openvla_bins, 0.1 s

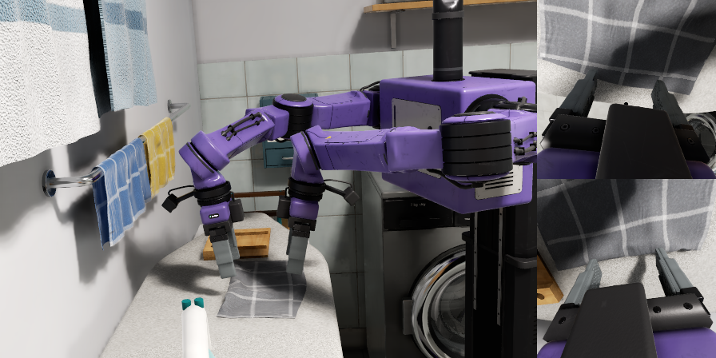R -74 157 1174, 21 95 22, -2 23 -97, 80. L 49 149 1169, -14 96 24, 2 -24 97, 80. Base. Camera 612, -7 -97 -23

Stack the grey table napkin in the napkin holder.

128 132 129 128 129 128 217 129 132 128 127 129 128 218 128 128 128
